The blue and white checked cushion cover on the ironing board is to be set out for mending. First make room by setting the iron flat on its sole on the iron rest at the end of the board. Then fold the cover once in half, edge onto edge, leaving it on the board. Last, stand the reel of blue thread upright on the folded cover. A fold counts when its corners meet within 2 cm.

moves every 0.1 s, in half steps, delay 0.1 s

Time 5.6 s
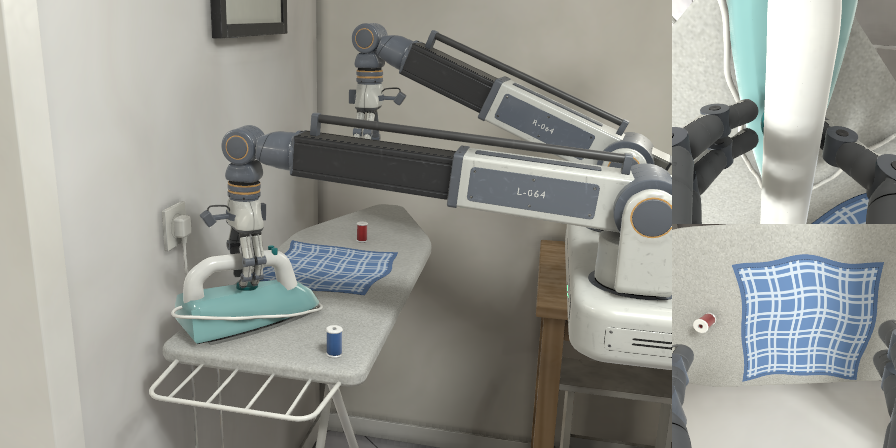C516 R518574662501600500473500404126t500425646i512574647m488574647e540522654 L457617575496600501451497587033t500525646i512475647m488475647e484557566

Lt500495500i500505500m500505500
Lt500495500i500505500m500505500
Lt500495500i500505500m500505500
Lt500495500i500505500m500505500
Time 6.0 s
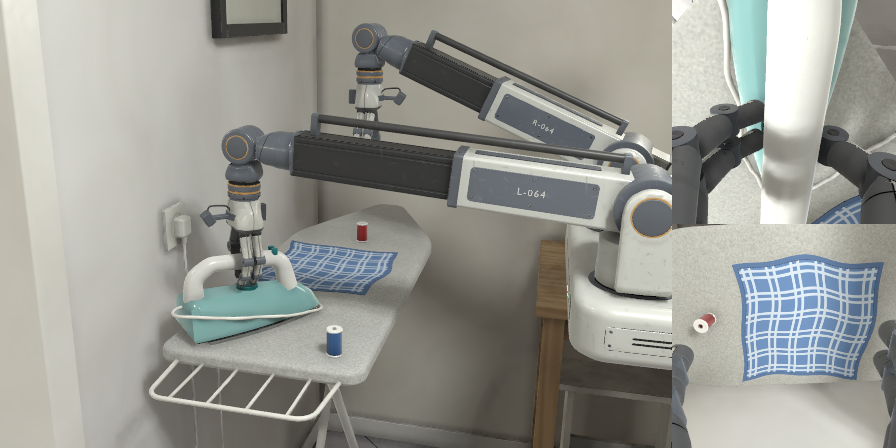C516 R518574662501600500473500404126t500425646i512574647m488574647e540522654 L457617575496600501451497587020t500518645i512481647m488481647e484557566

Lt500495500i500505500m500505500
Lt500495500i500505500m500505500
Lt500497500i500505500m500505500
Lt500501500i500505500m500505500
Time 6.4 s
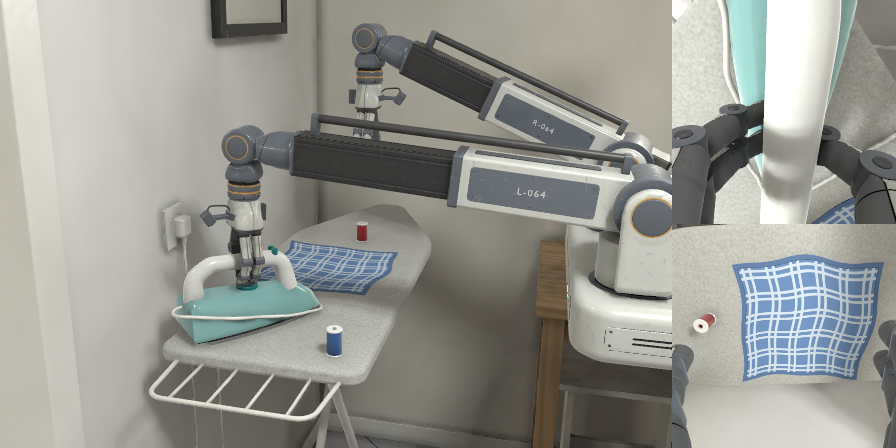C516 R518574662501600500473500404126t500425646i512574647m488574647e540522654 L457617575496600501451497587010t500514646i512487647m488487647e484557566

Li500505500m500505500
Li500505500m500505500
Li500505500m500505500
Lt500499500i500503500m500503500
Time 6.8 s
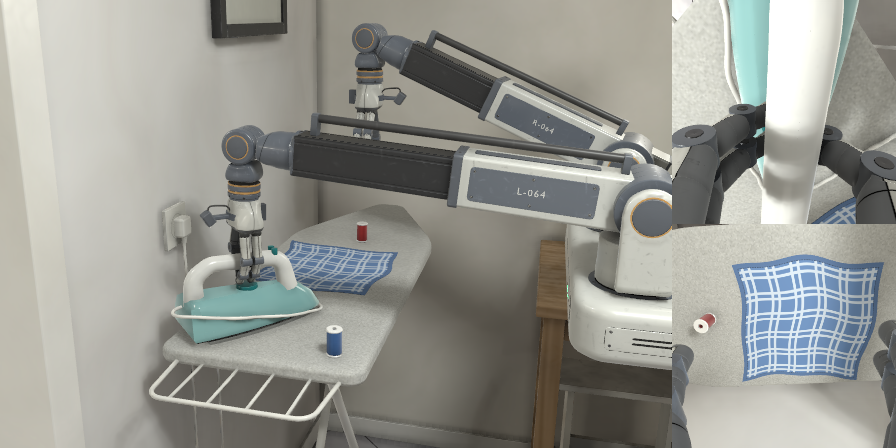C516 R518574662501600500473500404126t500425646i512574647m488574647e540522654 L457617575496600501451497587006t500516646i512492647m488492647e484557566

Lt500493497i500503498m500503498
Lt500485493i500508495m500508495
Lt500479490i500513493m500513493
Lt500481490i500512494m500512494
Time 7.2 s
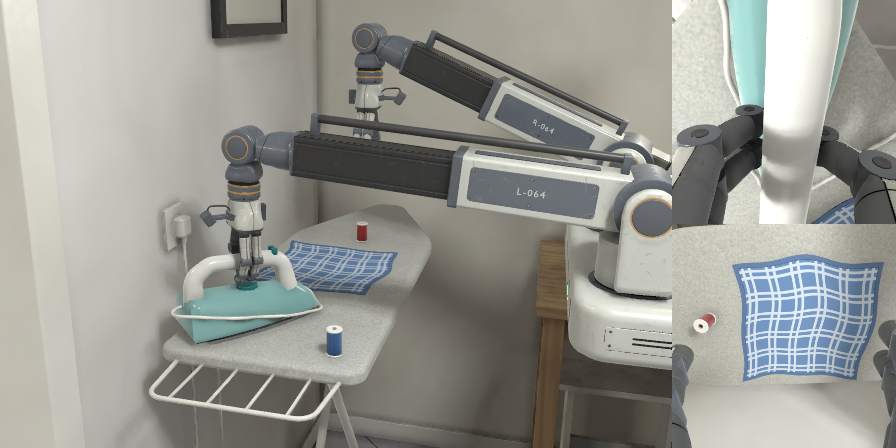C516 R518574662501600500473500404126t500425646i512574647m488574647e540522654 L457617575496600501451497587000t500507642i512499643m488499643e483557566

Lt500488494i500507497m500507497
Lt500488494i500507497m500507497
Lt500486493i500509496m500509496
L504490497
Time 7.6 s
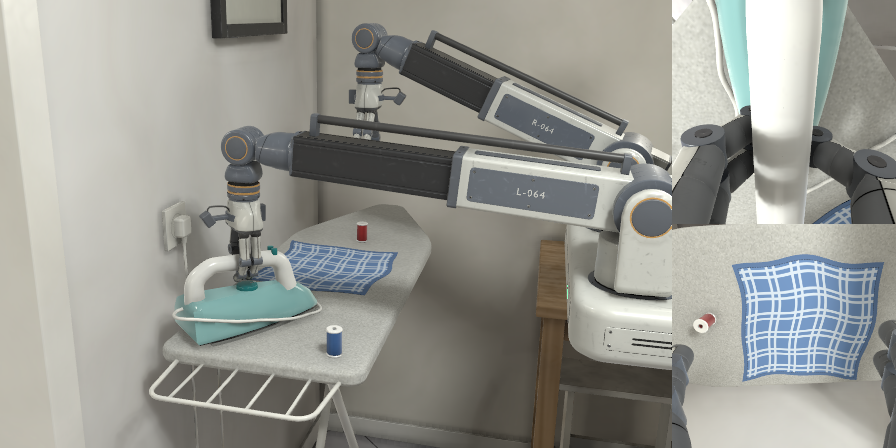C516 R518574662501600500473500404126t500425646i512574647m488574647e540522654 L457617575496600501451497587000t500506642i512500643m488500643e483558566

L504474497t500485492
L504456497i500510495m500509495
L502436498m500510495
L502424500
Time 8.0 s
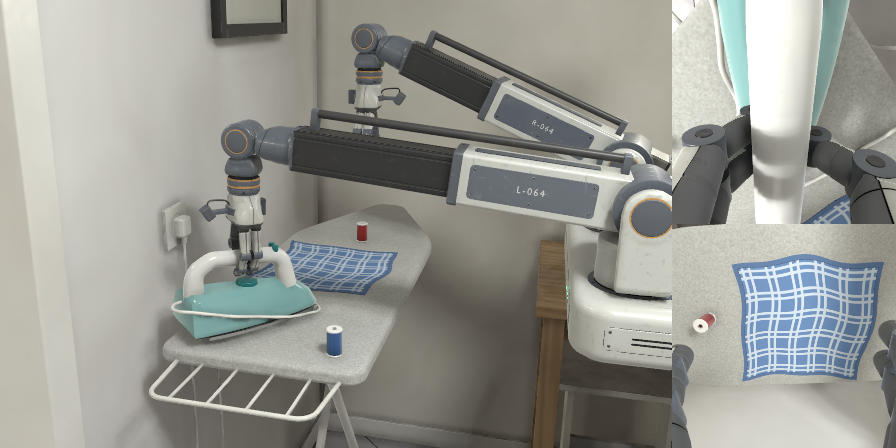C516 R518574662501600500473500404126t500425646i512574647m488574647e540522654 L457611575496600501451497587000t500506642i512499644m488499644e484552566

R504496499 L502412500m500511494
L504414499
L503422492
L503434479500504498500
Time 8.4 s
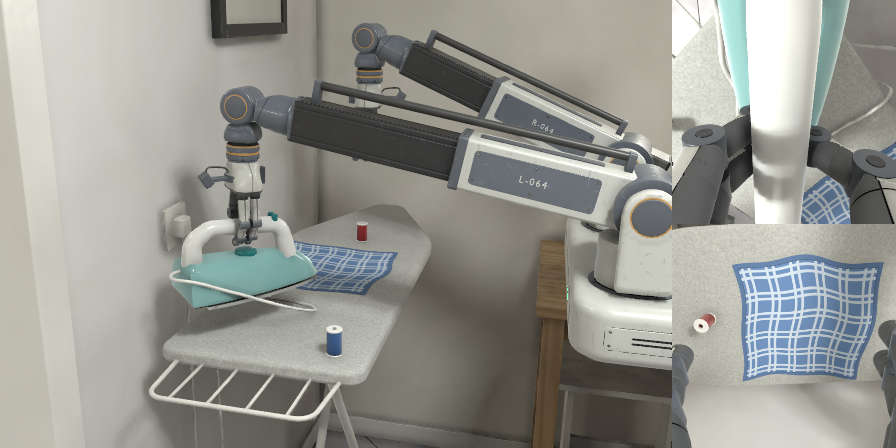C516 R518574662501600500473500404126t500425646i512574647m488574647e540522654 L457597574496600501451497587000t500506642i512499644m488500644e484542566

L500450454500516500500
L500468427500526500500i500511494
L502482411500530500500
L502490407500530500500
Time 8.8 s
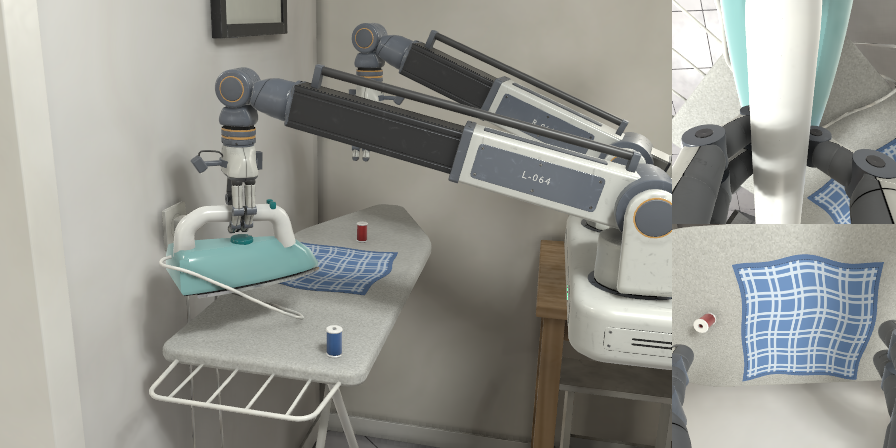C516 R518574662501600500473500404126t500425646i512574647m488574647e540522654 L457590561496600502465497594000t500506642i512500644m488500644e483535554

L502496411498532500500m500511495
L503500415498532498500
L505504417498534498500
L505506419500538500500m500511494
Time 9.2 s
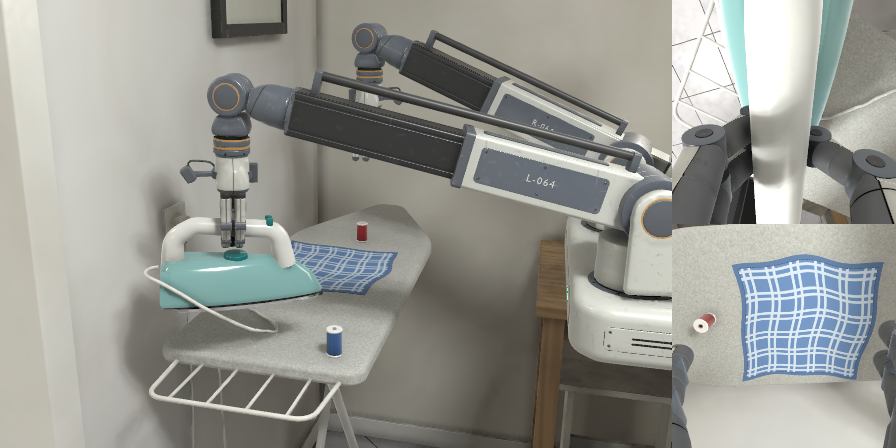C516 R518574662501600500473500404126t500425646i512574647m488574647e540522654 L457592543497600502488497599000t500506642i512500643m488499644e483537538

L505506421500540500500
L506510425498540500500
L507514428498538500500
L508520436498534500500
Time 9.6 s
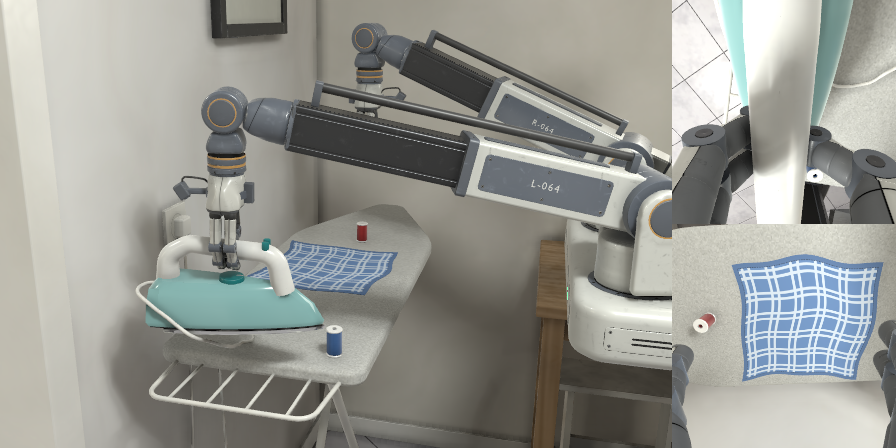C516 R518574662501600500473500404126t500425646i512574647m488574647e540522654 L458597526498600503517497599000t500506642i512500643m488499644e484541524

L506528455498522500500
L505536475498510500500
L503542492500504500500
L502542498
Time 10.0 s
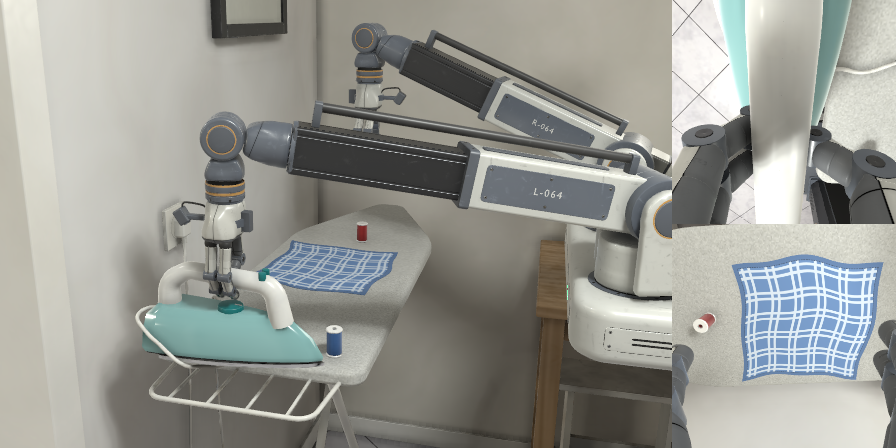C516 R518574662501600500473500404126t500425646i512574647m488574647e540522654 L458606520498600503528497596000t500506642i512500643m488499644e484549518

L502536500
L504524501
L504508501
hold
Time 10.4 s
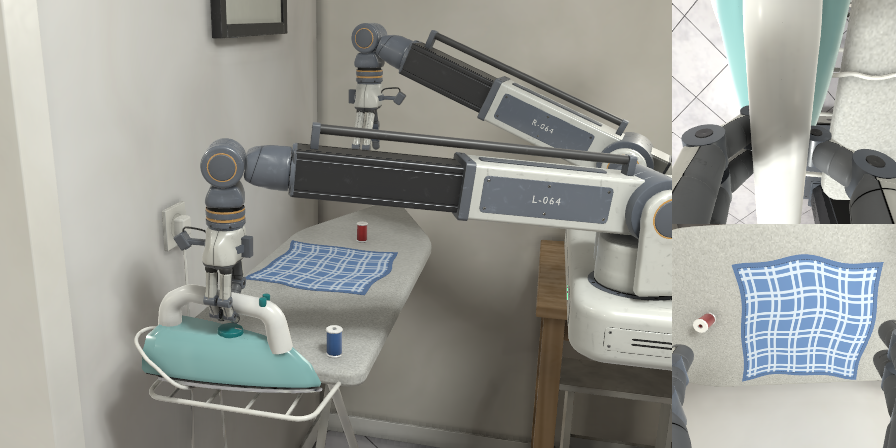C516 R518574662501600500473500404126t500425646i512574647m488574647e540522654 L458614520498600503528497596000t500506642i512500643m488499644e485555518

hold
Lt500485493
hold
hold
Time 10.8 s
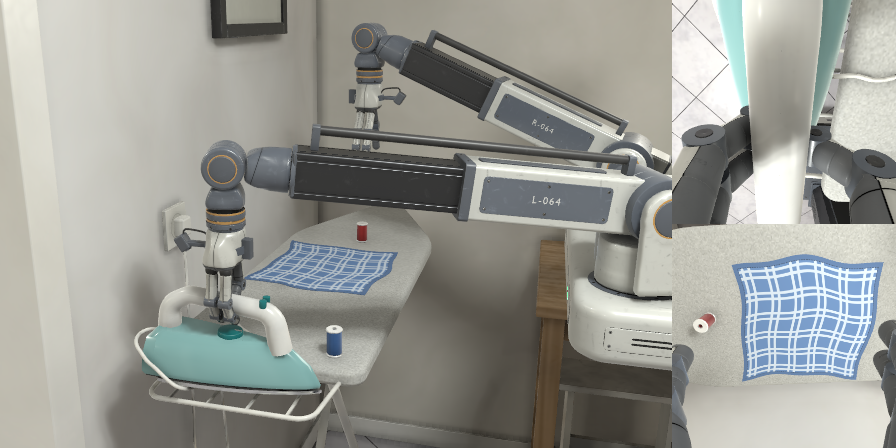C516 R518574662501600500473500404126t500425646i512574647m488574647e540522654 L458614520498600503527497596000t500506643i512500643m488499644e484555518

L504486501t500485492m500512494
hold
Li500512495
hold
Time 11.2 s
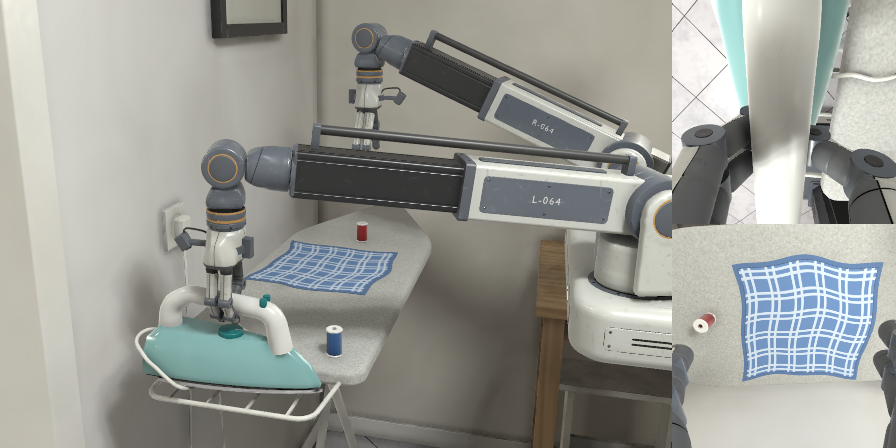C516 R518574662501600500473500404126t500425646i512574647m488574647e540522654 L458614520498600503527497596000t500506643i512499644m488499644e485555519

hold
hold
hold
Lt500484491i500513493m500513493
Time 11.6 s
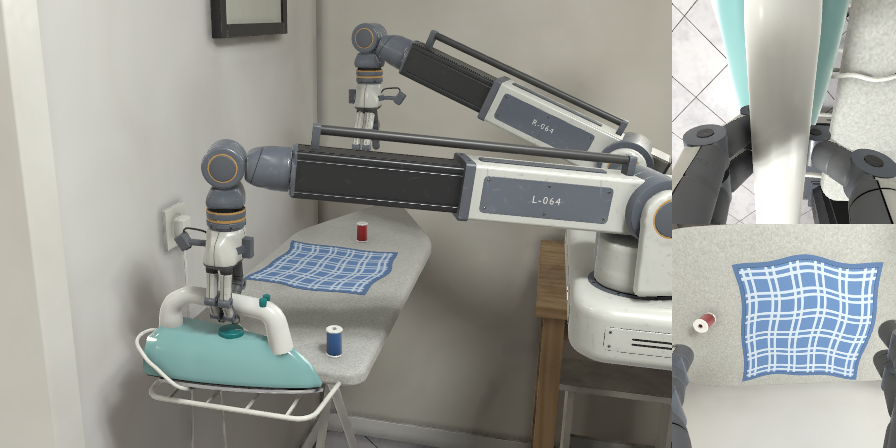C516 R518574662501600500473500404126t500425646i512574647m488574647e540522654 L458614520498600503527497596000t500506643i512499644m488499644e485555518

hold
hold
hold
hold
L503474496498512500500
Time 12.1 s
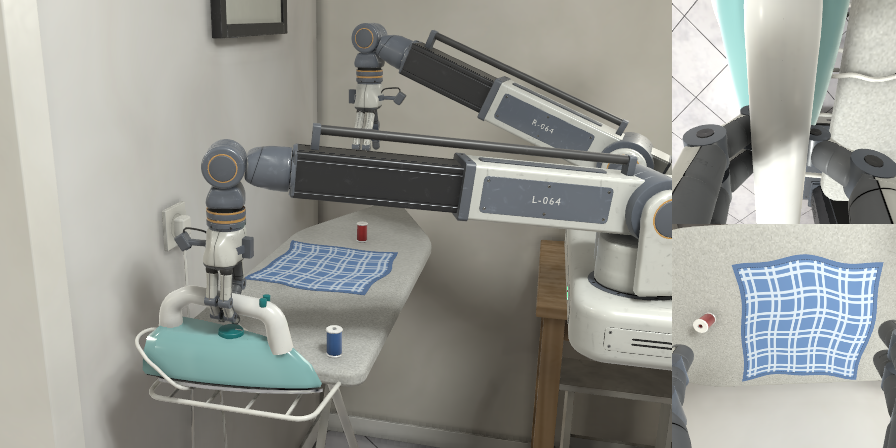C516 R518574662501600500473500404126t500425646i512574647m488574647e540522654 L458614520498600503527497596000t500506643i512499644m488499644e485555519

L505460489498524500500
L506452481500532500500
L507456475500536498500
L507466477500538498500
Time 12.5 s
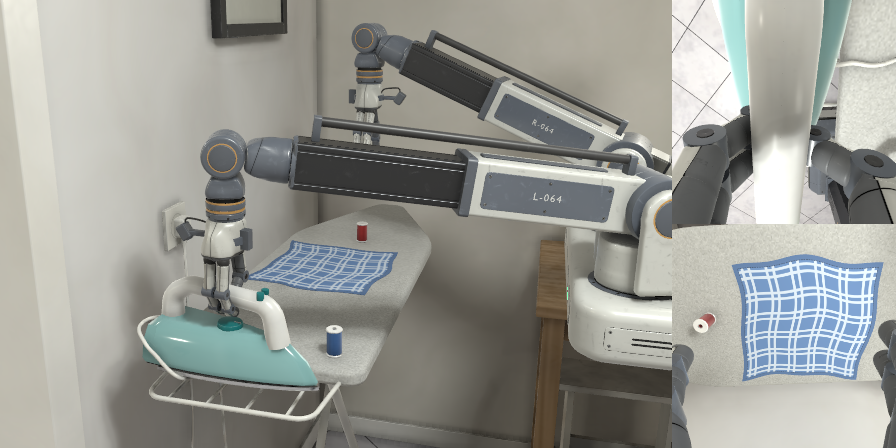C516 R518574662501600500473500404126t500425646i512574647m488574647e540522654 L458609518498600503541498591000t500506643i512499644m488499644e485551517

L506474483500540500500
L506480487500540500500
L506480487498538500500
L506480485498538500500
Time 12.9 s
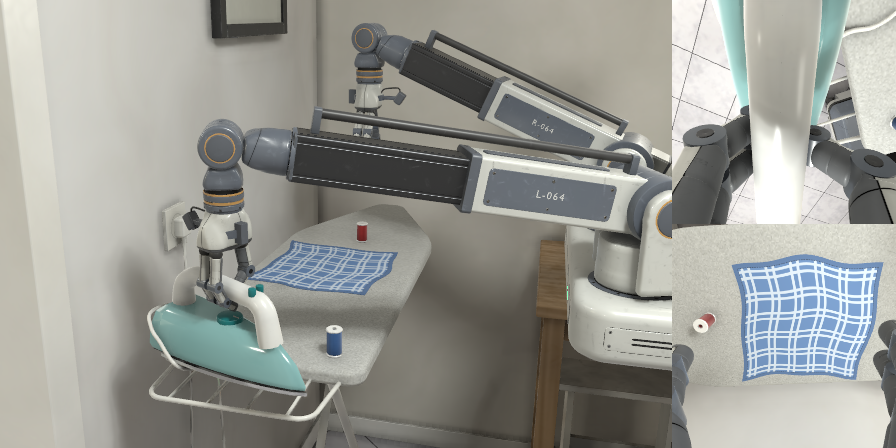C516 R518574662501600500473500404126t500425646i512574647m488574647e540522654 L459605513500600504568497573000t500506643i512499644m488499644e484547513

L508480483500538500500
L508482483500538500500
L508482485500538500500
L506482485500538500500
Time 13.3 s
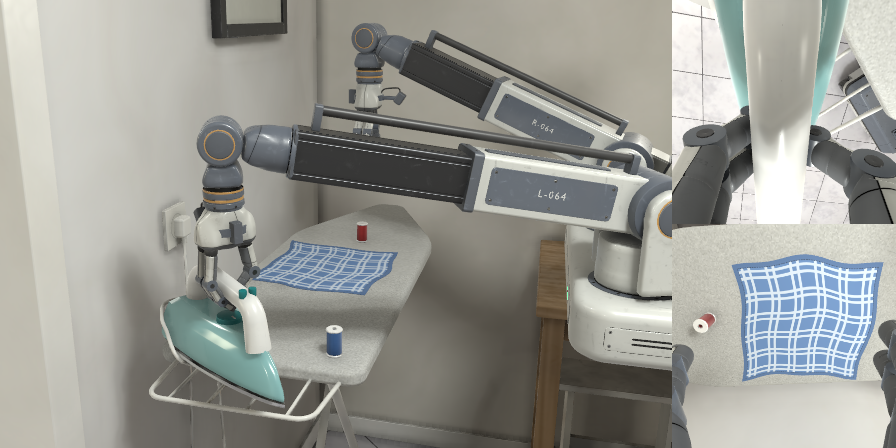C516 R518574662501600500473500404126t500425646i512574647m488574647e540522654 L460604510501600503586498552000t500506643i512499644m488499644e485546510

L506482485498540500500
L508484485498540500500
L508484485500538500500
L506486487500538500500
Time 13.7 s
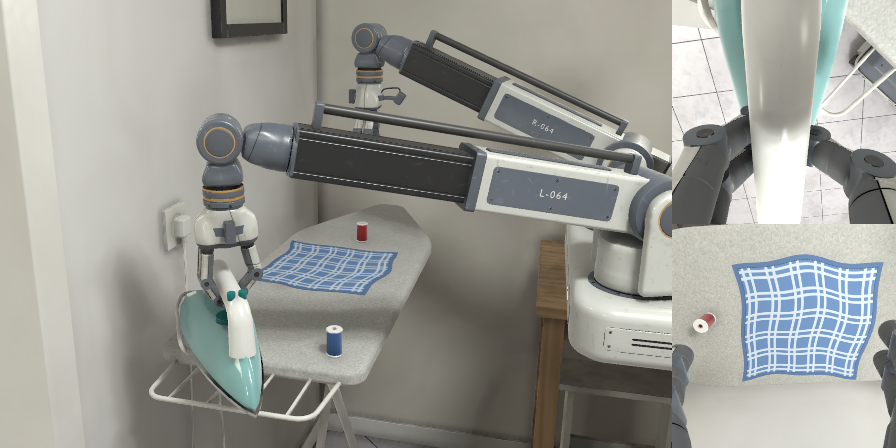C516 R518574662501600500473500404126t500425646i512574647m488574647e540522654 L461602507502600503597498525000t500506643i512500644m488499644e485545507

L507486489500538500500
L507486489498538500500
L507486489498538500500
L507488491500540500500
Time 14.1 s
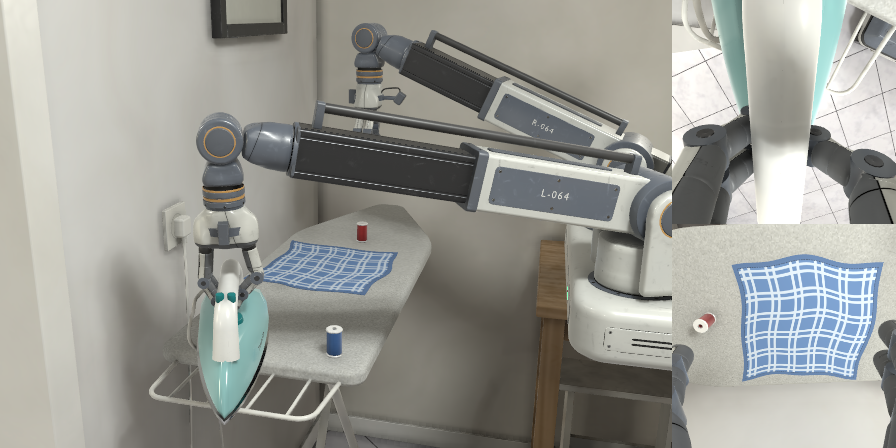C516 R518574662501600500473500404126t500425646i512574647m488574647e540522654 L462602504502600502600498498000t500506643i512500644m488499644e485545505

L507488491500540500500
L507488491498538500500
L507488491498538500500
L507488491500538500500
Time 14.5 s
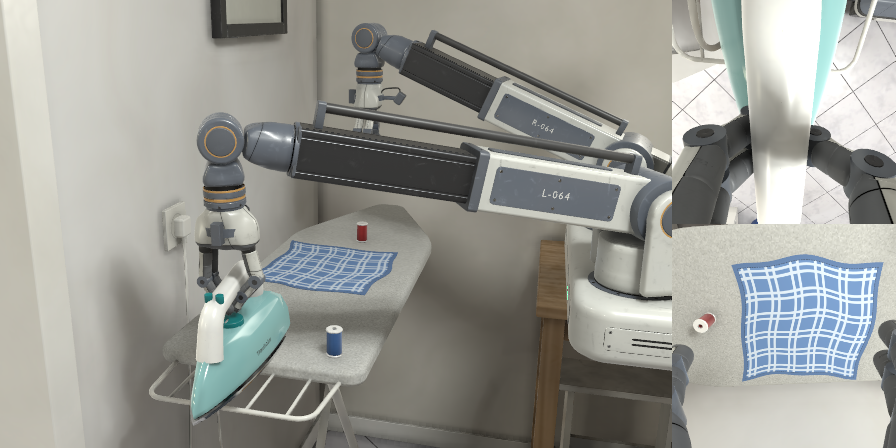C516 R518574662501600500473500404126t500425646i512574647m488574647e540522654 L462602502503600501595498470000t500506643i512500644m488499644e486545504

L507488489500538500500
L507488491500538500500
L509488491498538500500
L507490491498540500500
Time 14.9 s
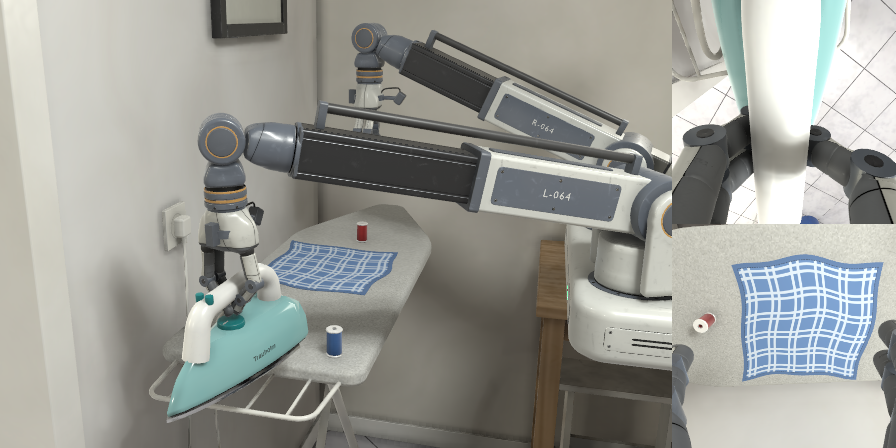C516 R518574662501600500473500404126t500425646i512574647m488574647e540522654 L463601500503600501585498447000t500506643i512500644m488499644e486544503

L507490491500538500500
L505490493500532500500
L505488495498526500500
L506488497498514500500
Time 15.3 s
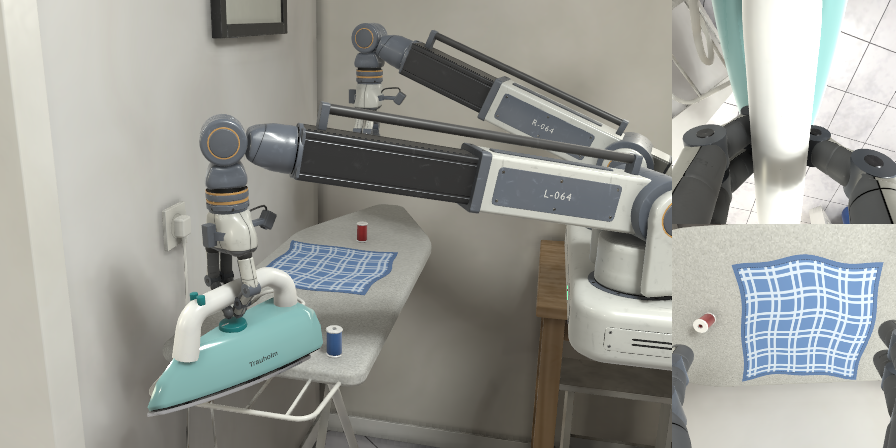C516 R518574662501600500473500404126t500425646i512574647m488574647e540522654 L464602498503600500566498425000t500506643i512500644m488499644e487545502

hold
L502488502500500500500
L502488502
hold
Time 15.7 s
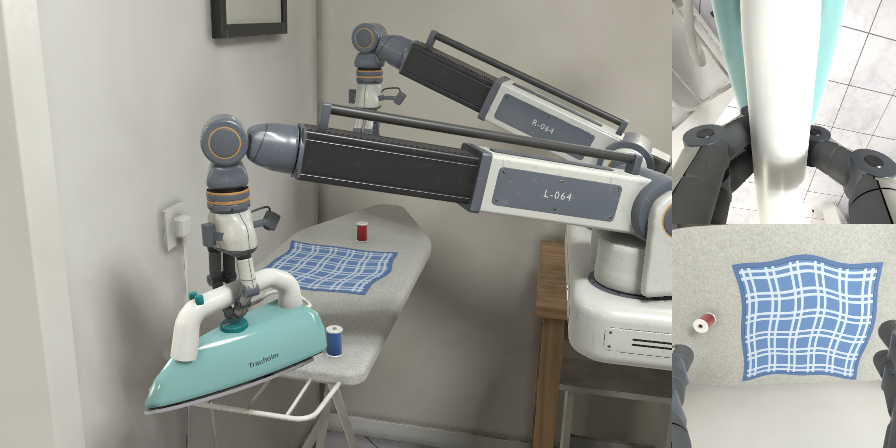C516 R518574662501600500473500404126t500425646i512574647m488574647e540522654 L464602498504600499563497423000t500506643i512500644m488499644e487545502

hold
hold
L502494500500512500500
L500502500500524500500
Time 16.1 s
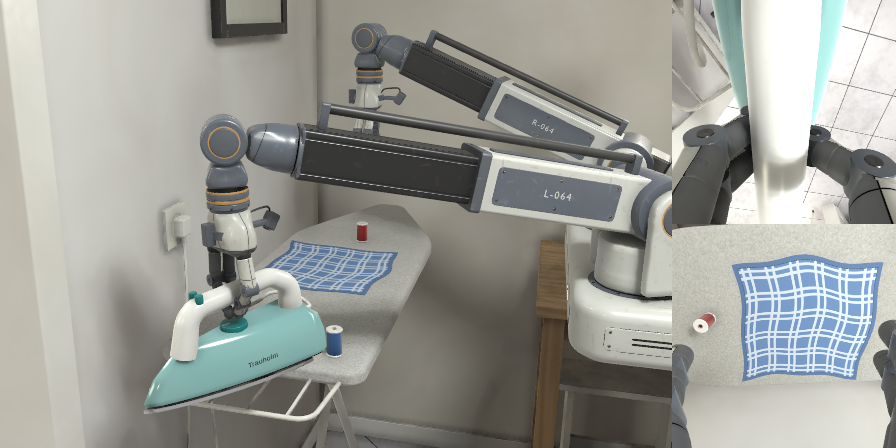C516 R518574662501600500473500404126t500425646i512574647m488574647e540522654 L464602498504600499563497422000t500506643i512500644m488499644e487545502

L500508500500532500500
L500508500500534502500
L500508500500536502500
L500508500498538500500
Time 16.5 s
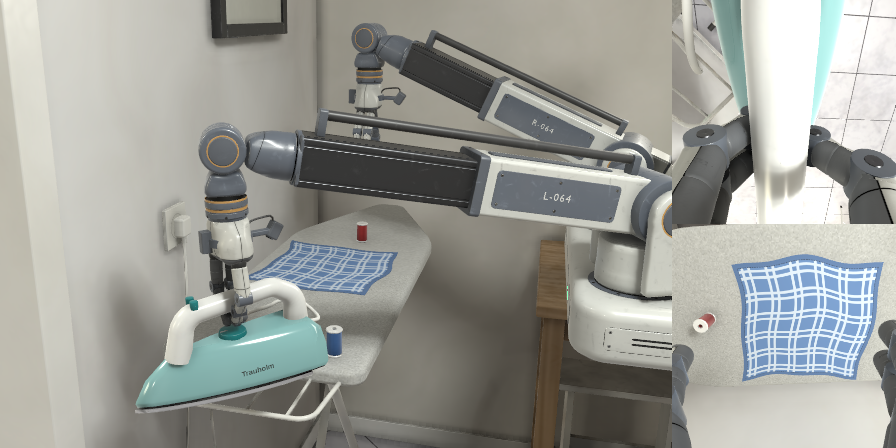C516 R518574662501600500473500404126t500425646i512574647m488574647e540522654 L464605497503600499543498410000t500506643i512500644m488499644e487548502

L500508502498538500500
L499508504500536500500
L499508504500536500500
L499506504500538500500
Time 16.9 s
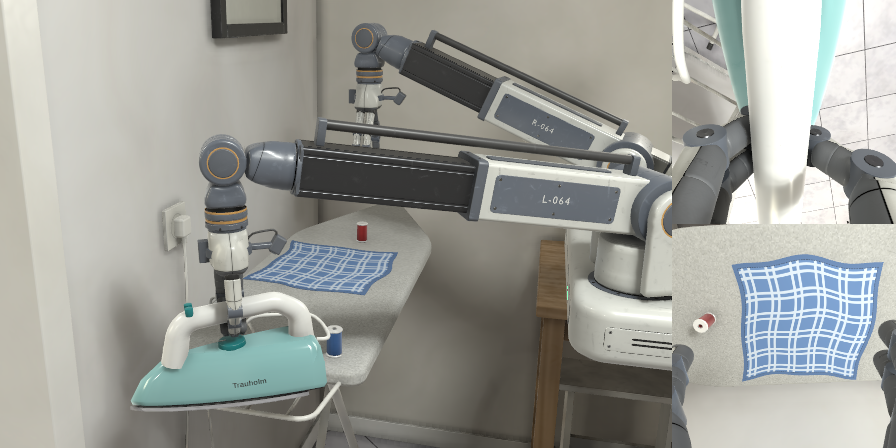C516 R518574662501600500473500404126t500425646i512574647m488574647e540522654 L463609497503600498520497402000t500506643i512500644m488499644e486551502

L501506508500538502500
L502508514500536502500
L500510528500534500500
L499510538498530500500
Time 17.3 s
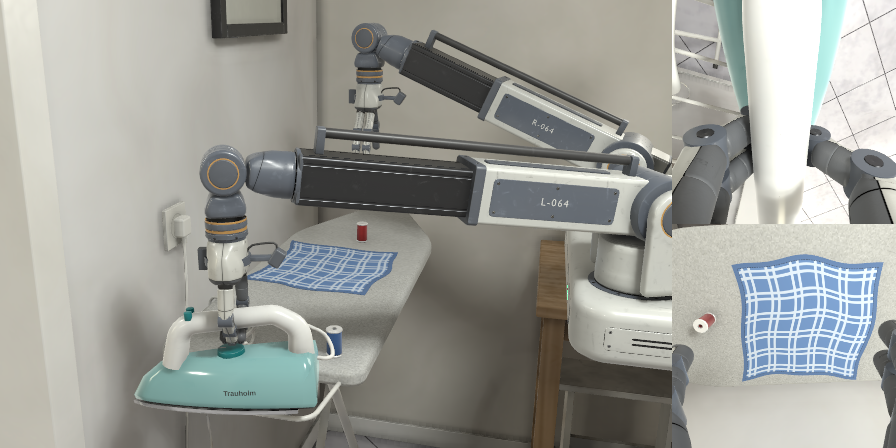C516 R518574662501600500473500404126t500425646i512574647m488574647e540522654 L462614500502600498490498401000t500506643i512500644m488499644e486555505

L499508540498526500500
L503502534500520500500
L502496518t500485492i500514492m500512494
L503490506500504502500
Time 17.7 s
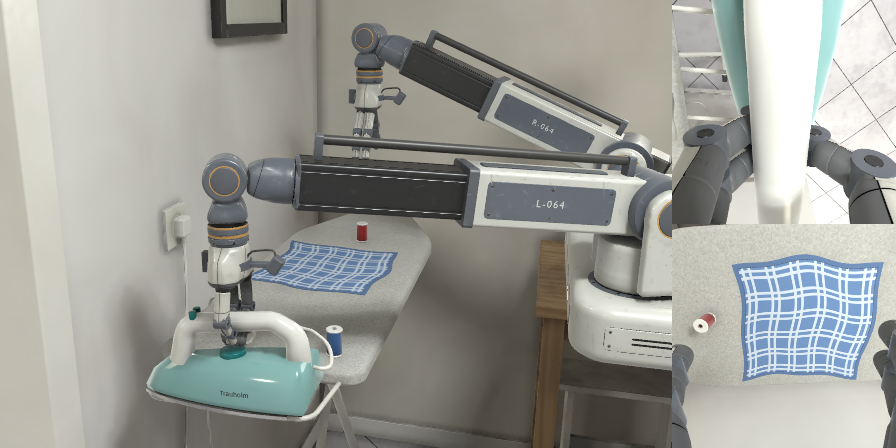C516 R518574662501600500473500404126t500425646i512574647m488574647e540522654 L462617507502600497473497404000t500506643i512500644m488499644e486558511

hold
hold
hold
hold
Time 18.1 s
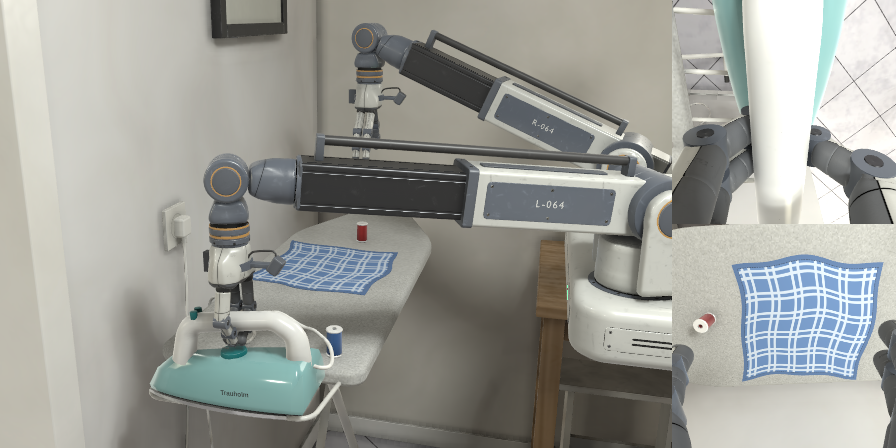C516 R518574662501600500473500404126t500425646i512574647m488574647e540522654 L462617507501600497472497404000t500506643i512500644m488499644e486558511

hold
L506490515
L508492529
L507492539
